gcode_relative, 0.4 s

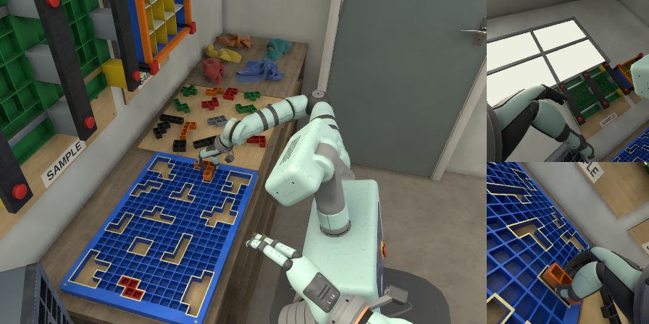R 534 -334 61, -1 0 -100, 100 1 -1, 19, tips 13 23 104, 18 55 105, 3 55 105. L 197 264 475, 65 -48 -58, -63 7 -77, 81, tips 13 10 103, 18 -89 104, 3 -90 105. Base. Camera 158 598 954, 20 -73 -65, -96 -27 2

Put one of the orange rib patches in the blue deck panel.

T1 G91 G1 X0.0 Y-0.2 Z-11.7 A0.5 B0.0 C0.4 S4.7
T1 M100 (thumb) 0.0 -1.5 0.6
T1 M100 (index) -0.2 0.9 0.5
